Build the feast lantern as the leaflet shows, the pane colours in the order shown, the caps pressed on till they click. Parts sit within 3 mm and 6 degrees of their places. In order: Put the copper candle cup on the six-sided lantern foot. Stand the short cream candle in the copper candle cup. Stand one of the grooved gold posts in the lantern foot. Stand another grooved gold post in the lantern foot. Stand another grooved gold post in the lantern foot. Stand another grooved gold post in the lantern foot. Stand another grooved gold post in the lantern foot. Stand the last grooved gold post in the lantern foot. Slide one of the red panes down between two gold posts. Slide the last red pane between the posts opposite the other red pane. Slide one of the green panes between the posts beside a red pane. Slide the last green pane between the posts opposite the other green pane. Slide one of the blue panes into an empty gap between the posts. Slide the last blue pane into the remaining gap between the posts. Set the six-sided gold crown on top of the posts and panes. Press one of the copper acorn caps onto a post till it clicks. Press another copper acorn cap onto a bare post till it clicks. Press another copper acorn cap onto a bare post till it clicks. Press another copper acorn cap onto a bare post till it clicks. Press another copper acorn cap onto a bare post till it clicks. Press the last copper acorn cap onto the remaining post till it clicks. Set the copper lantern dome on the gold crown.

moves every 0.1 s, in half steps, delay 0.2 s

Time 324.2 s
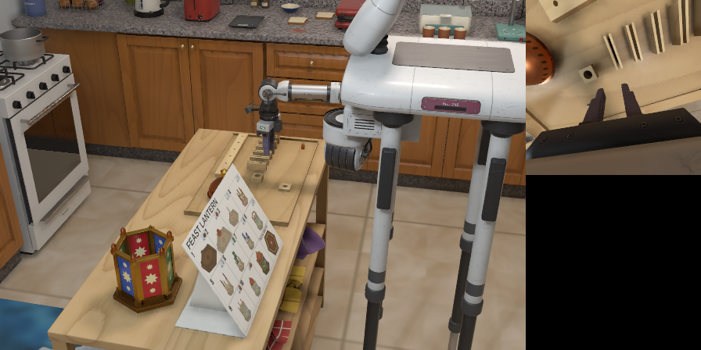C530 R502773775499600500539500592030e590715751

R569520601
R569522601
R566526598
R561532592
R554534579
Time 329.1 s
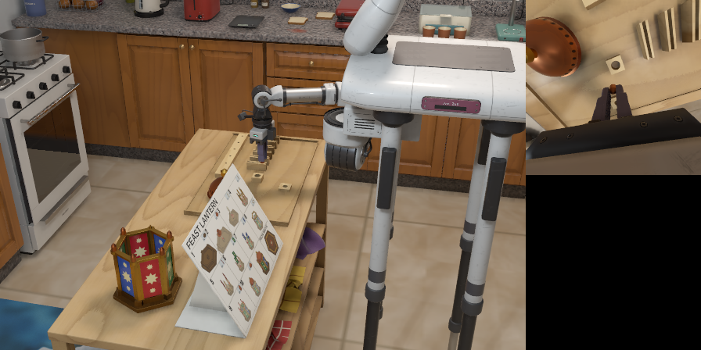C530 R493771753499600500539500592011e584714754

R443480409
R443478409
R445478408
R443478409
R443478409
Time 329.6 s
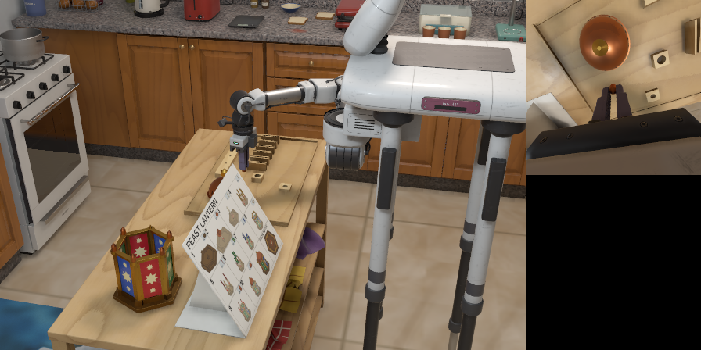C530 R477765728499600500539500592011e563710758

R443480407
R443480407
R443478409
R443478409e398486466
R441478409
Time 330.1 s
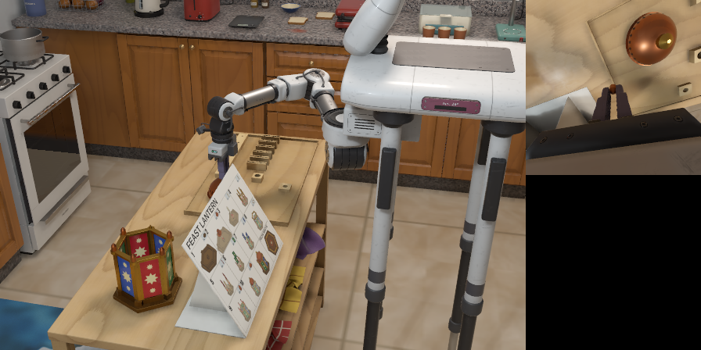C530 R461759703499600500539500592011e535703755

R441478409
R443478409500500500500
R443478407
R441480408
R441480409
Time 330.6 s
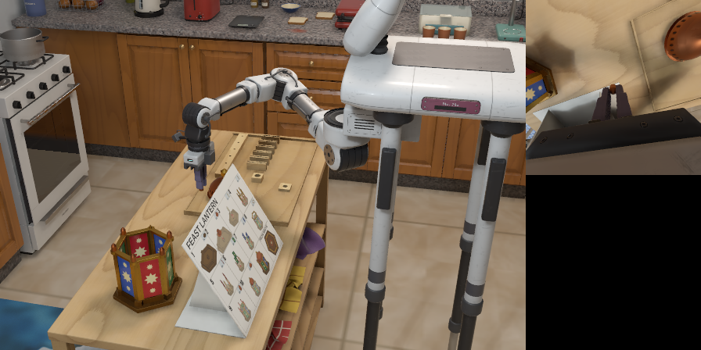C530 R446753678499600500539500592011e508698743

R443480409
R443478407
R443482407e433498415
R441486408e438504413
R443494413
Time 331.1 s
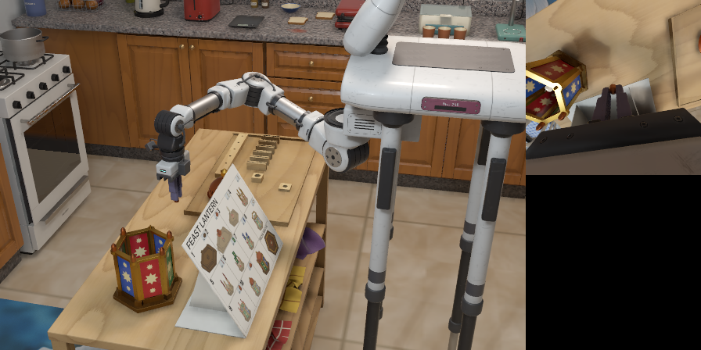C530 R430747652500600500539500592011e487694723

R450500419
R464510443
R478518468
R491514489
hold
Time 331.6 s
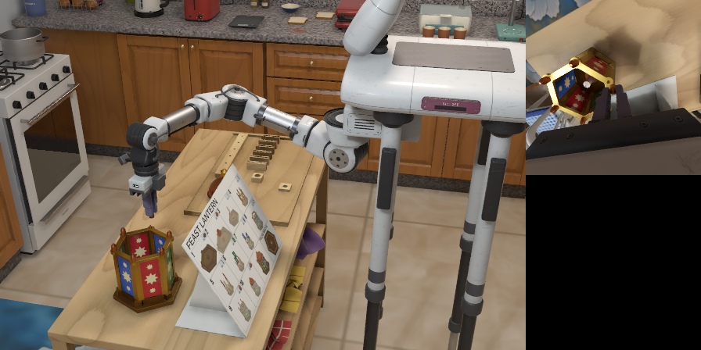C530 R416746630500600500539500592011e473695701

hold
hold
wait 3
R503508501
R503514501
R503518501
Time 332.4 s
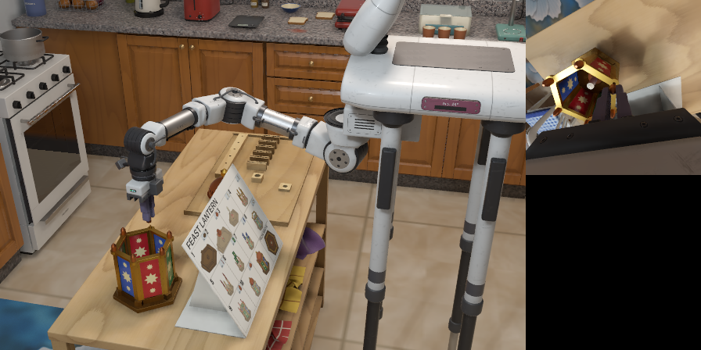C530 R415748629499600500539501592011e473696700

R500516500
R500518500
R500520500
R500520500
R500524500
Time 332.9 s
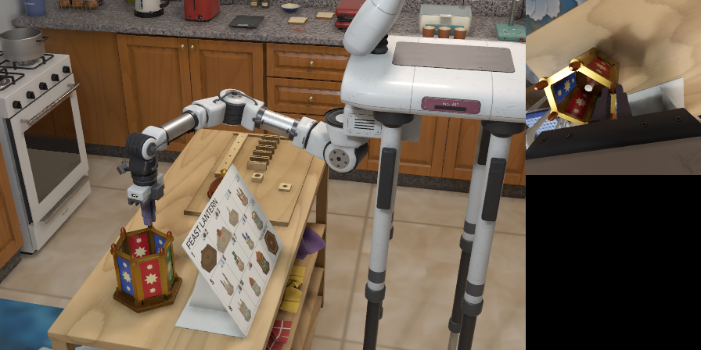C530 R416752629499600500539501592011e472698700

R500524500502500499500
hold
hold
hold
R498516501
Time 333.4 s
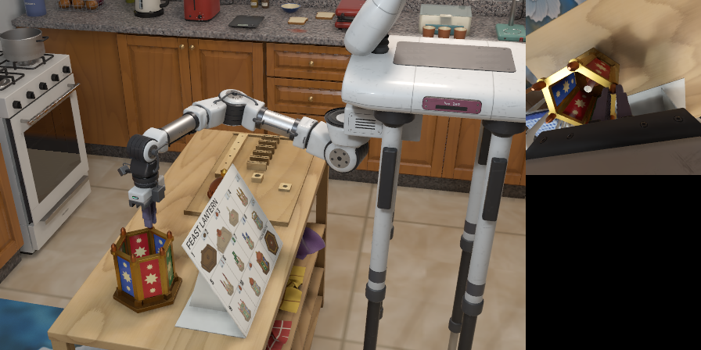C530 R416753629498600500539501592011e472699700

R498508501
R498500501
R501494502
R501492502
R500494500
hold
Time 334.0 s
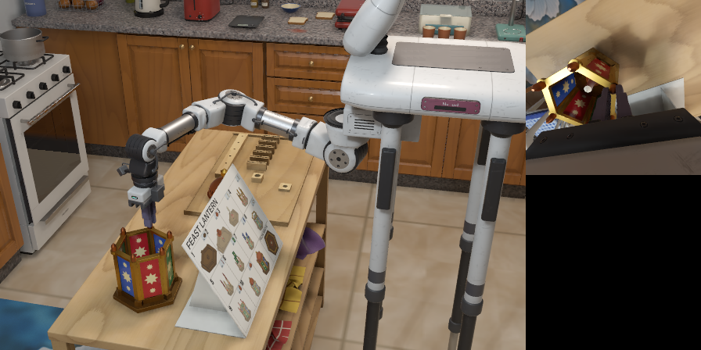C530 R416753629499600500539500592011e472698700

hold
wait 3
R500490500
R500482500
R500478500
R501478502
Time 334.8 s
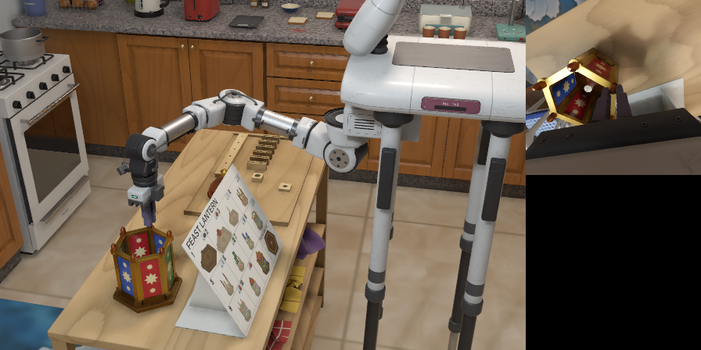C530 R416752629499600500539500592011e472698700

R501484502
hold
R501496502
hold
hold
hold
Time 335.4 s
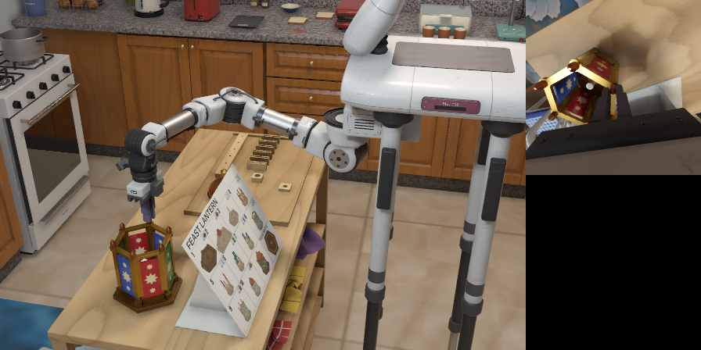C530 R416749629499600500539500592011e473696700

hold
R501500502
R501506502
R501510502
R501514502
R501520502
R499526503
R499532503
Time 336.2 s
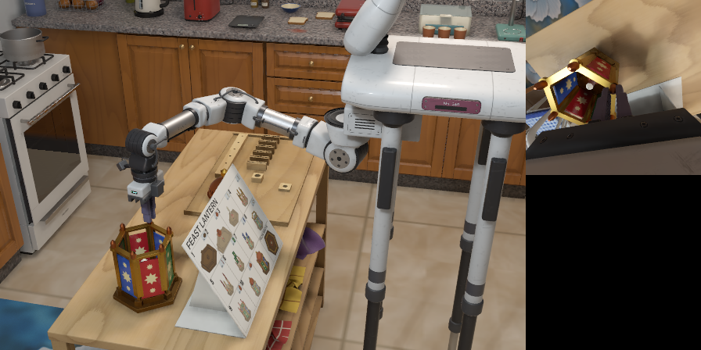C530 R416749629498600500539501592011e473697700

R499536503
hold
hold
hold
hold
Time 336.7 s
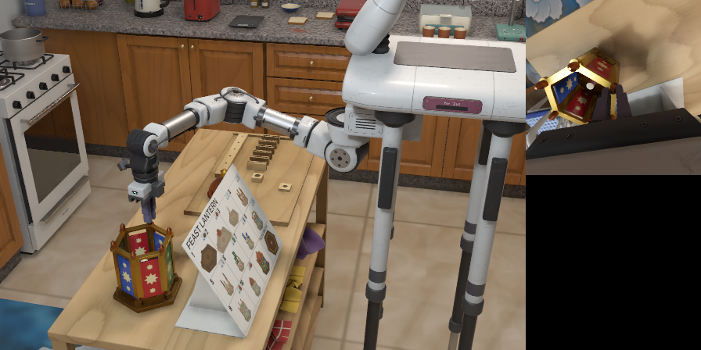C530 R416749629497600500539501592011e473697700

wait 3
R498528505
R498520505
R498512505
R500504504
hold
hold
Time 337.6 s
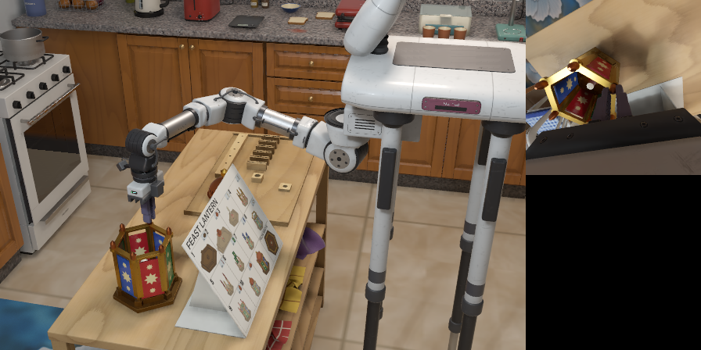C530 R416749629498600499539501592011e473697700

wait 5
R502502504500500500500
R501500502498500501500
R501500502497500499500
hold
R501500502500500500500
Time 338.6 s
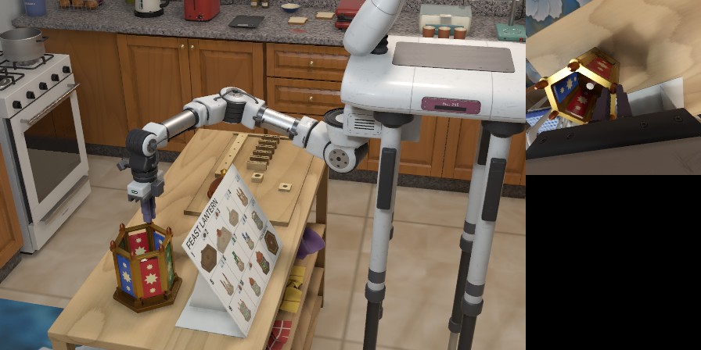C530 R416749629498600499539502592012e473697701

hold
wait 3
R502500499498500501500
R503500497494500500500
R503500497
R501500497
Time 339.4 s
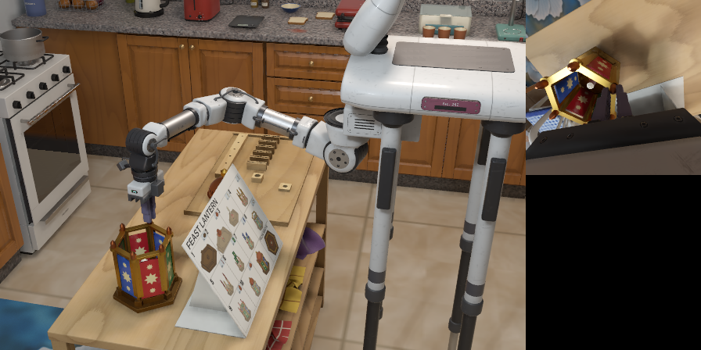C530 R416749629498600498539503592012e473697701

hold
R500500500
hold
hold
hold
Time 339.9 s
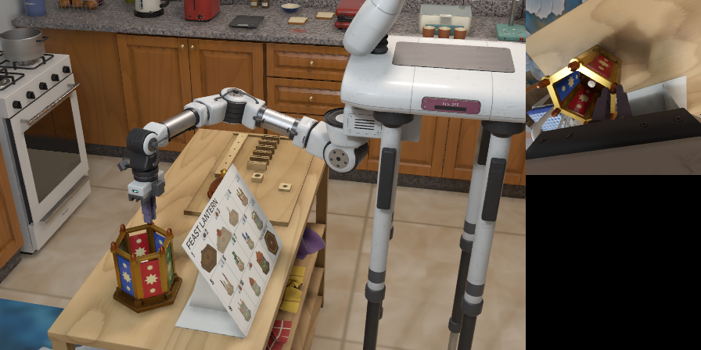C530 R416749628498600495539505592012e473697702

R501500502500500500510
R501500502500500500507
hold
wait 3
R498504501503500501500
R498508501504500500500
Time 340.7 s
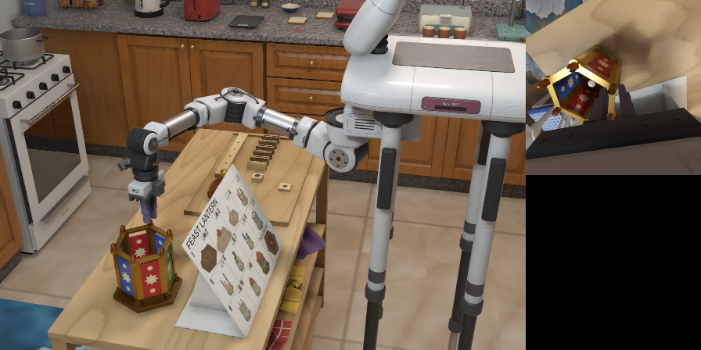C530 R416749628498600495539505592019e473697702

R500510500506500500500
R500512500507500497500
R500514500506500498500
hold
R500502500
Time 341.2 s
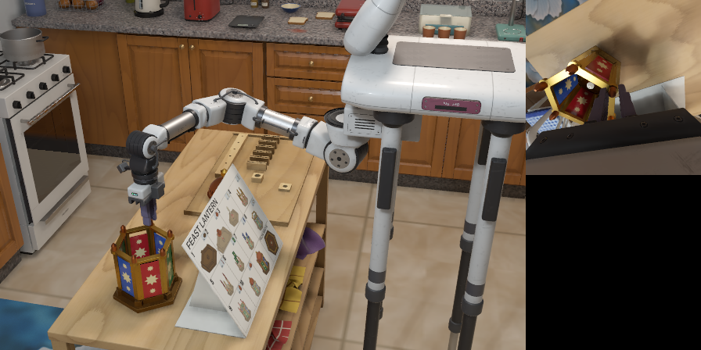C530 R416751628499600499539501592019e473697700

R500500500502500499481
hold
hold
hold
hold
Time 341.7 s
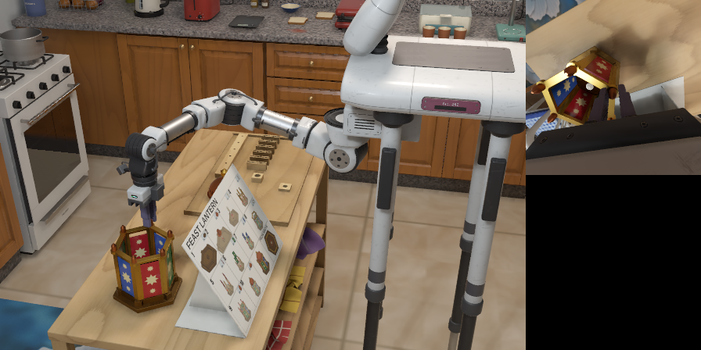C530 R416751628499600500539500592014e472697699

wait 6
R501500502500500500515
hold
hold
hold
hold
hold
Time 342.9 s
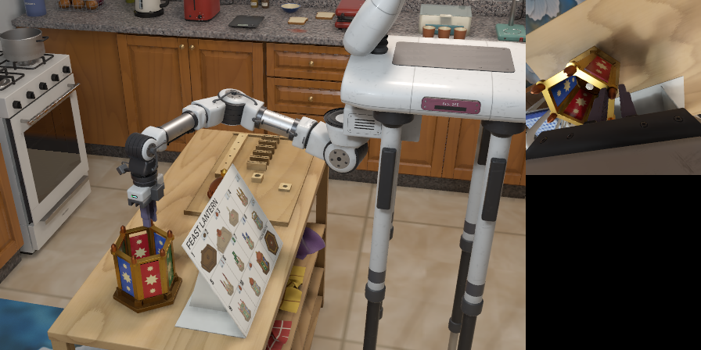C530 R416751628499600500539500592027e472697699

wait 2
R500486500
R500470500500500500472
R497460503498502501500
R496460510496506500500
R491472525490516496500
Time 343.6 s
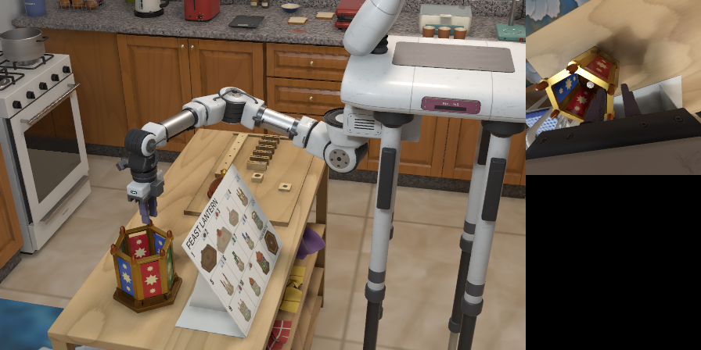C530 R416747628499600500539500592028e472696699

R487486536484524492500
R482494542480528489500
R482500542482528488500
R480510536481528486500
R480524525479530485500
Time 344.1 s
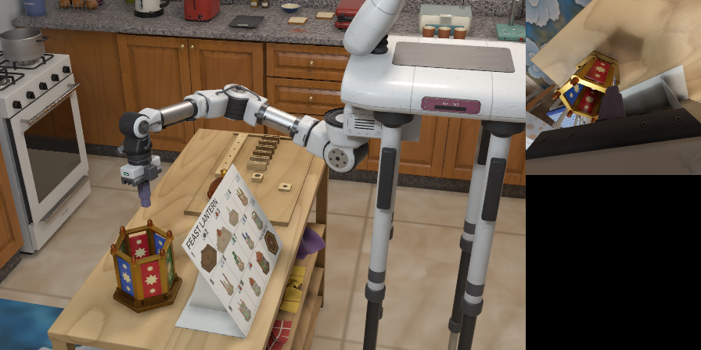C530 R413742636504599487556508582000e475696705

R482538514479530485500
R483548507481528484500
R484558498482526482500
R484564492481526480500
R483568490481524480500
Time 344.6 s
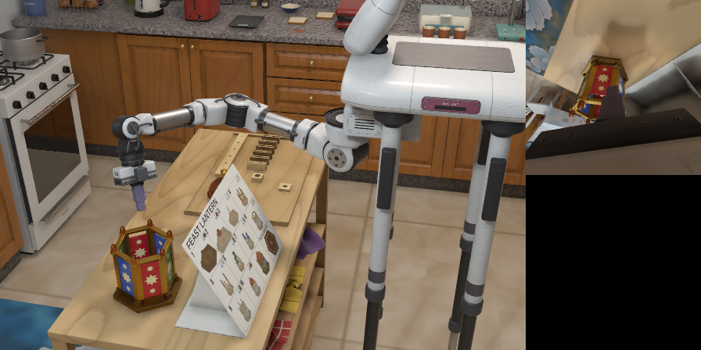C530 R408751641512594467577512562000e476706711

R484566492481524480500
R485564491484522481500
R488560487486520482500
R494554485489514485500
R498546484492510490500
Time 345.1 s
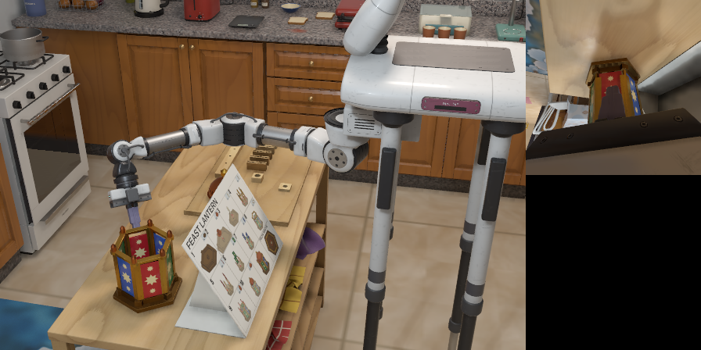C530 R404769639520583449590505542000e474721709

R502540484
R506538483497502499500
R507534480
R506528483
R503516490
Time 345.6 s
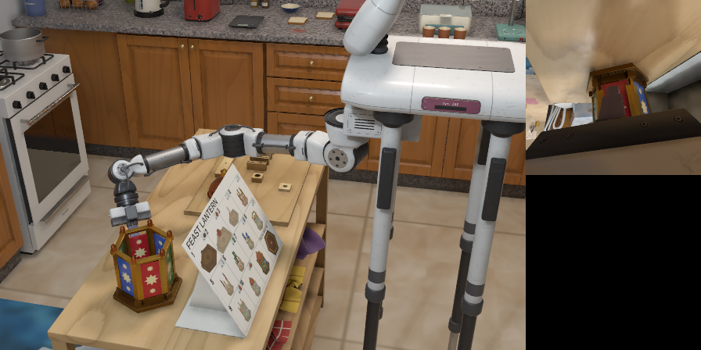C530 R404781634522579443593501536000e473730707

hold
hold
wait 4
R505502491502500499500
R510504483
R510504483
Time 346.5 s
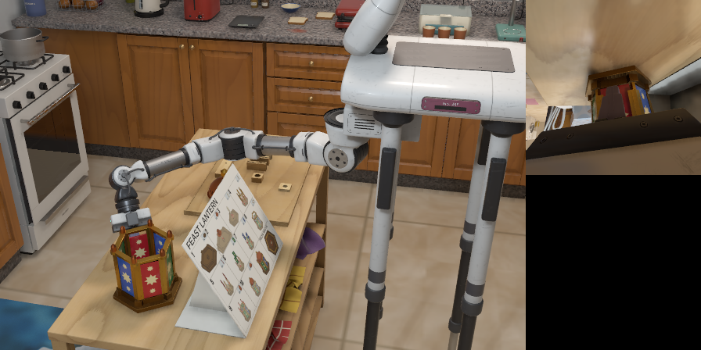C530 R405783632521579443593501536000e473732706

R507502486500502500500
R504500490e500506500
R503500492e499508498
R501500493
R502500495
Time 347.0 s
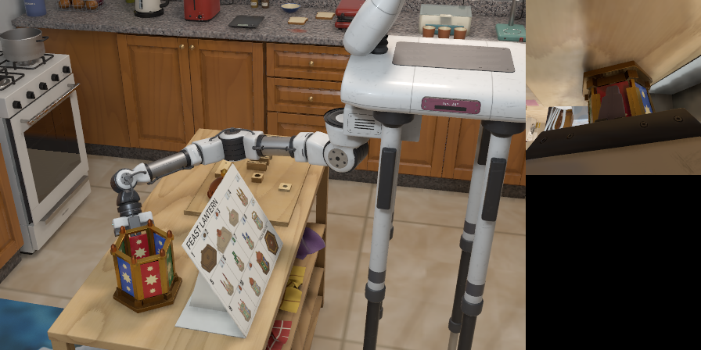C530 R407784629521580443593500536000e473732706

R502500495
hold
hold
hold
hold
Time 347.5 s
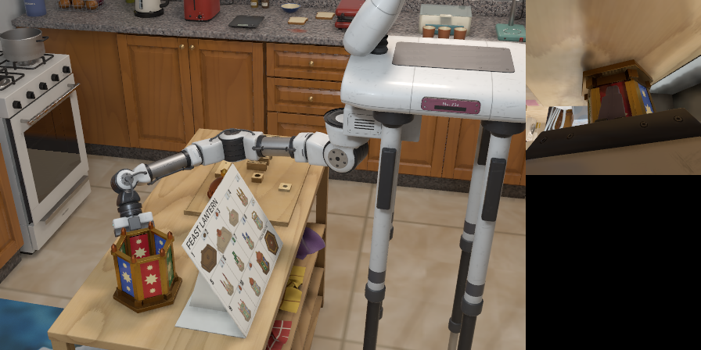C530 R407784628521580443594501535000e473733706

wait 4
R501500502
R497498510
R495496515
R493496516
R493496516500498500500
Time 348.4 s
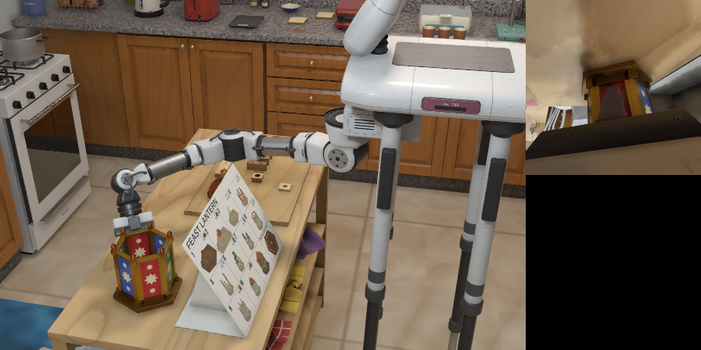C530 R407784629521580443593500536000e473733706

R493498516
R493498516
R495496515
hold
R499500503
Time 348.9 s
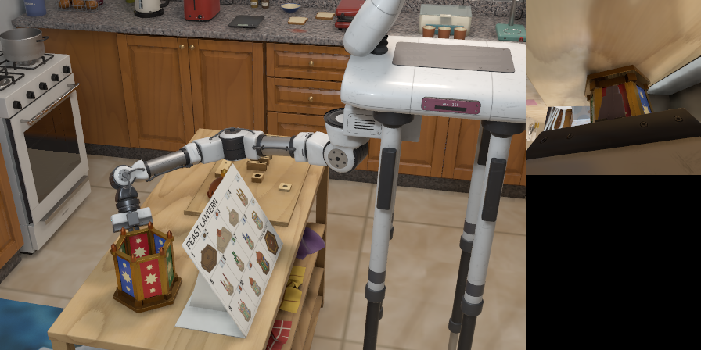C530 R405783633522579443593500536000e473732707

hold
hold
hold
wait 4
R496490510502500499500
R491476525504500500500
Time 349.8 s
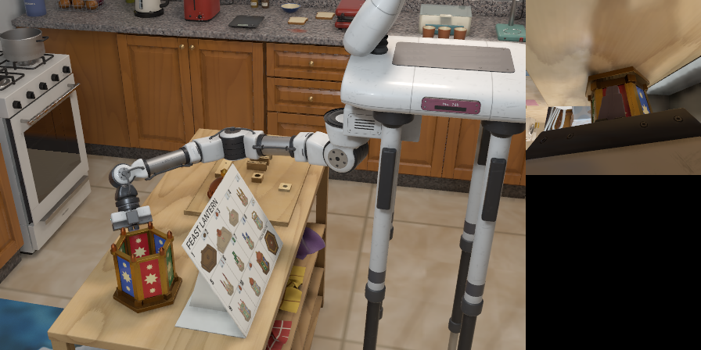C530 R405783634522580443593500536000e473732707

R488458544506500504500
R489448563509500505540
R507450581513500505540
R529460592515500505540
R549474594517500506540
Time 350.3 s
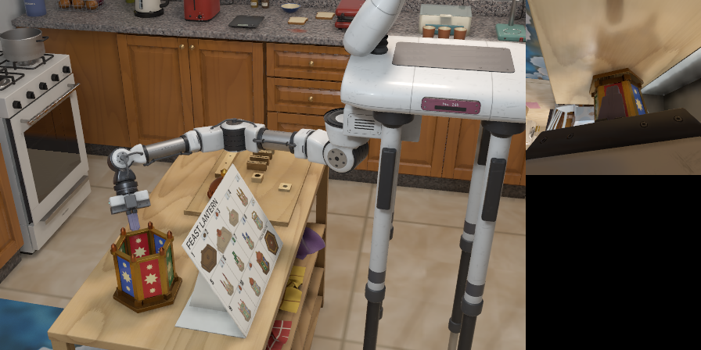C530 R402773645520583448593501536000e474726710

R561482592517500506500
R566486592517500506500
R566488594516500507500
R564488593516500507500
R564488593517498504500
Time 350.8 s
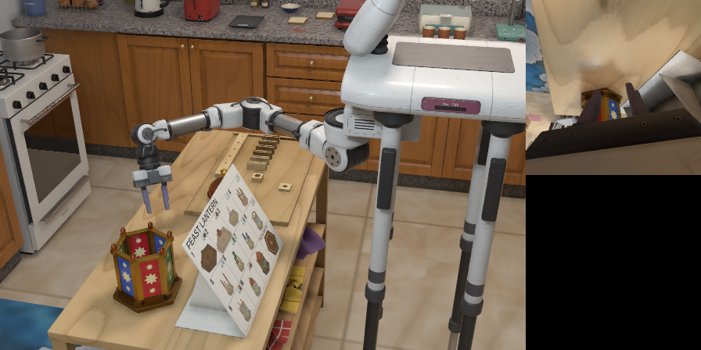C530 R417767670514591462593501536043e488717730

R566488592517498504500e578478554
R564488593517500506500e581478549
R564488593516500507500e583476544
R566488592517500504500e585478539
R564486593517500504500e585478532
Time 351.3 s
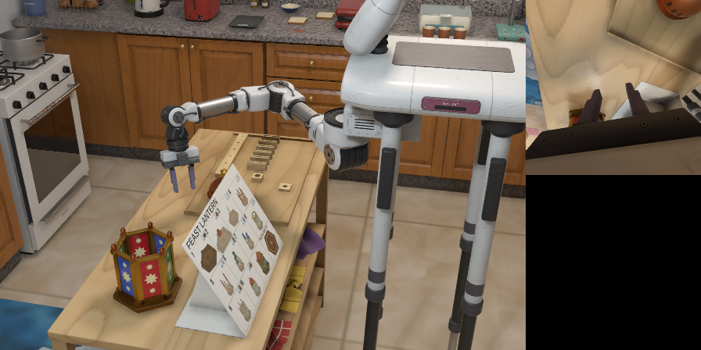C530 R434764696508597476593501536043e510710747

R564488593517500506500e587478527
R564490593516500507500e592478523
R563496591516500507500
R558508584515500505500
R549520573514500503500
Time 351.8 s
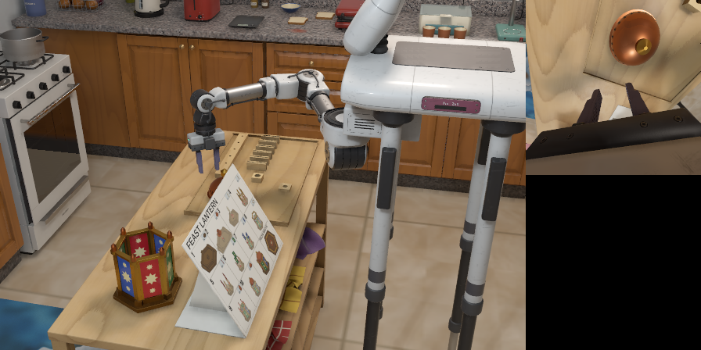C530 R452761721502600491593501536043e534704755

R532528547510500503500
R515530522
R505520507
hold
hold
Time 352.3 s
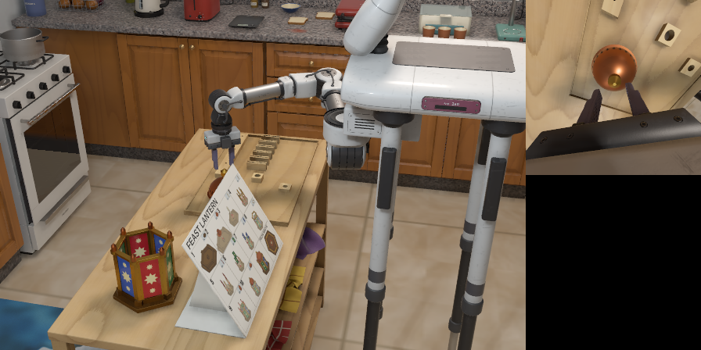C530 R461767734500600500593501536043e549704757

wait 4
R500510500
R500520500
R502532499502498499500
R502540499
R500536500
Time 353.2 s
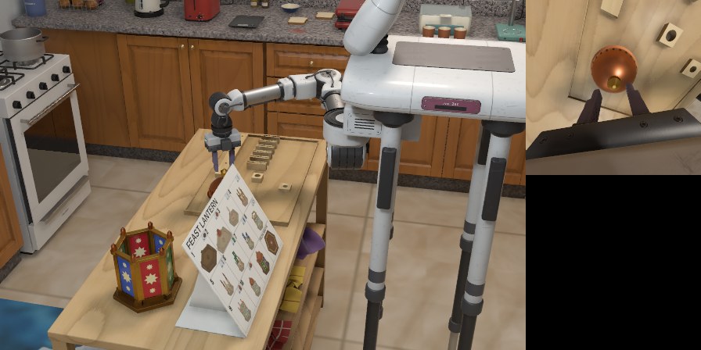C530 R461769734500600500593500536043e549705758

R500526500
R500512500
hold
hold
R500500500498500501460
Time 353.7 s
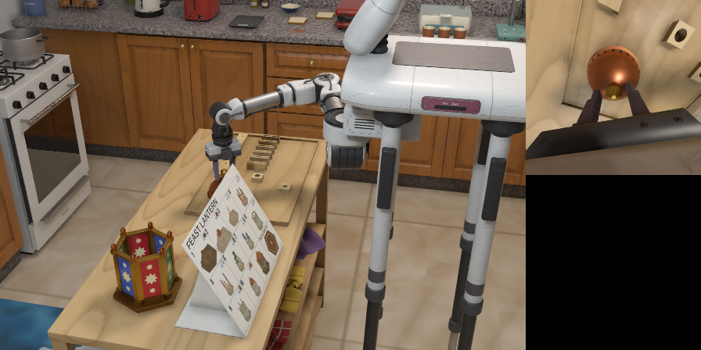C530 R462777734500600501593500537043e549708758

R500500500500500500460
R500500500500500500460
R500500500500500500464
hold
hold
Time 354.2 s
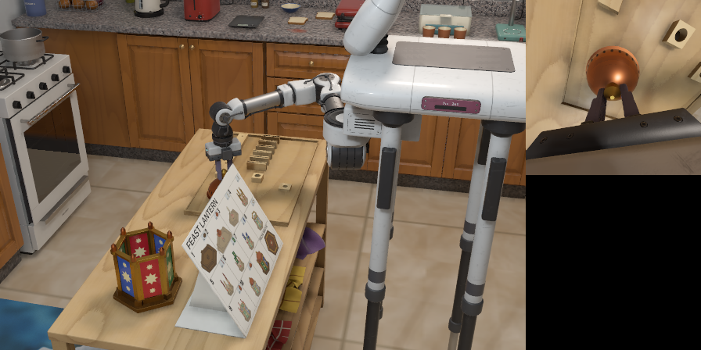C530 R462777734500600500593500537025e549709758

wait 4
R500486500
R499466498
R495440489
R490422476
R481418454
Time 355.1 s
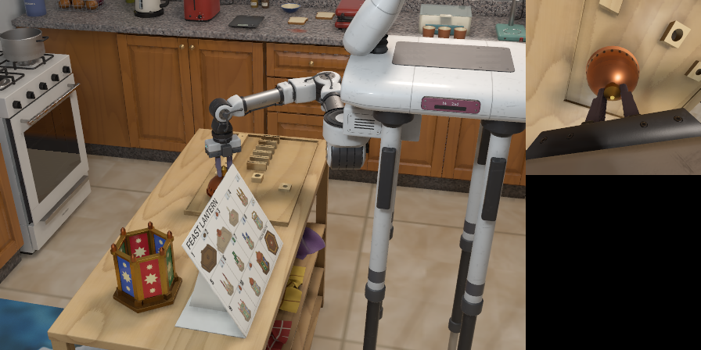C530 R462772734500600500593500537025e549707758

R474424437500498500500e456466488
R468436422
R465446415500498500500
R465454409500496500500
R464462407500496500500
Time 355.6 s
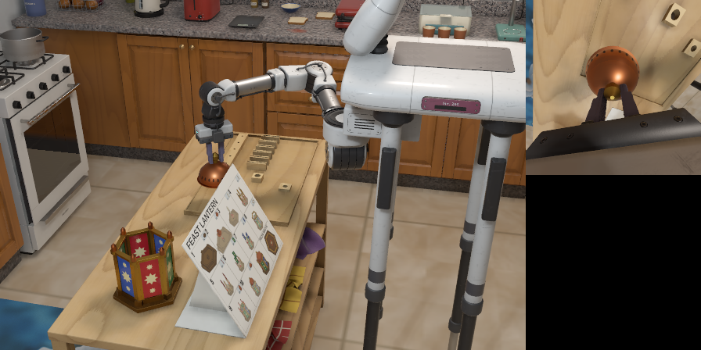C530 R455752718500600500593500538025e540697755

R461466406
R461466406500498500500
R461468406500496500500
R461468406e425484455
R463468403
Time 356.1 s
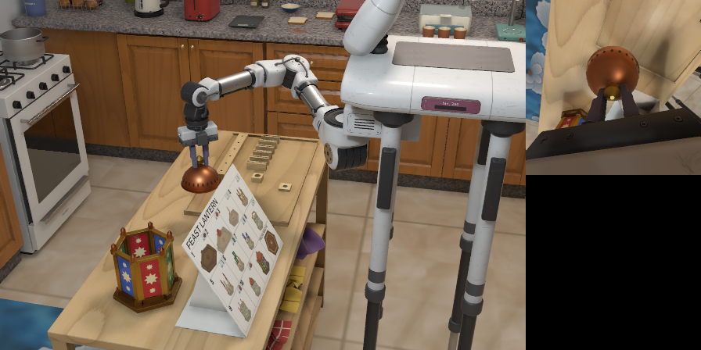C530 R445742692500600500591500540025e520689747

R461468404500498500500
R461468404500496500500e421508444
R461468406e421516439
R461470406499498503500
R461468404499496503500
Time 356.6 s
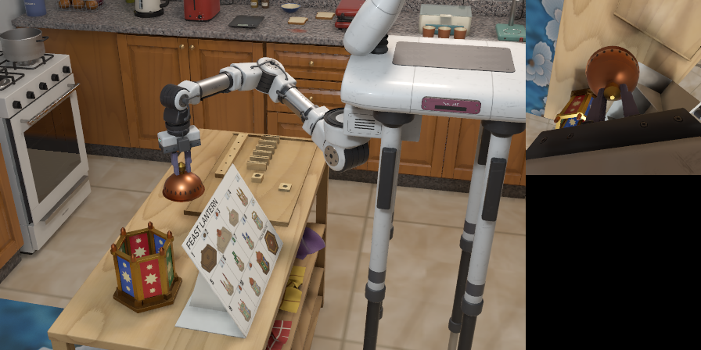C530 R434734666500600500590499543025e499686732

R463468403
R461470404500498500500
R461472404500498500500
R460474402501496502500
R460482402
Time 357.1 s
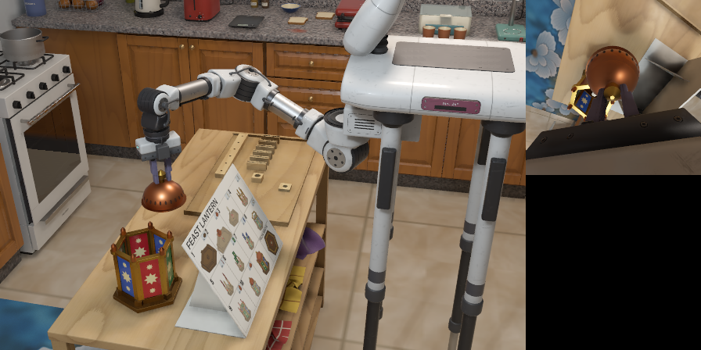C530 R424726640500600500589500545025e483683711

R461492404
R464514413498498501500
R471534428498496501500
R481542458
R491536484
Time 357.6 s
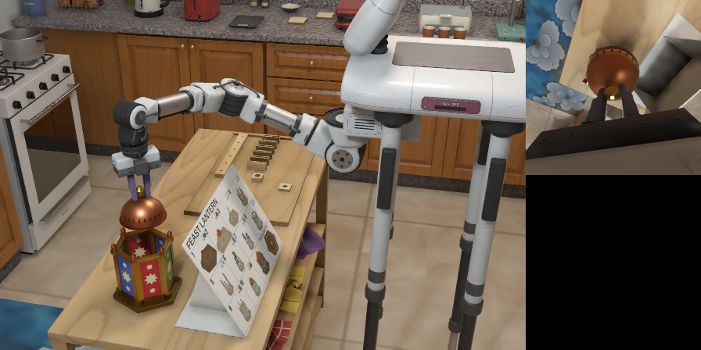C530 R414725615500600500588500547025e473684684

R497520499
R500506500
hold
hold
hold
hold
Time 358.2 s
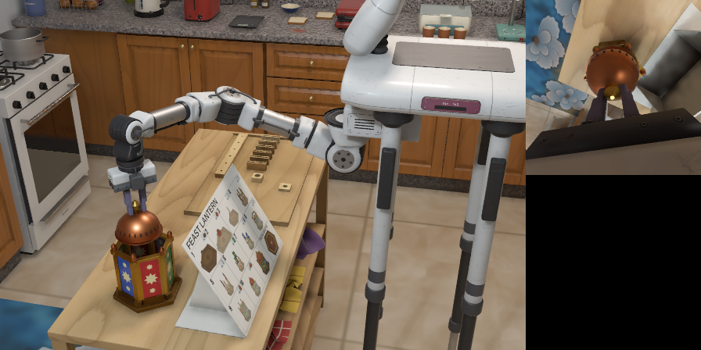C530 R412731611500600500588501548025e470688679

hold
R503510497
R508522493
R508528493
R508526493502500499500
R505522496
R502516499
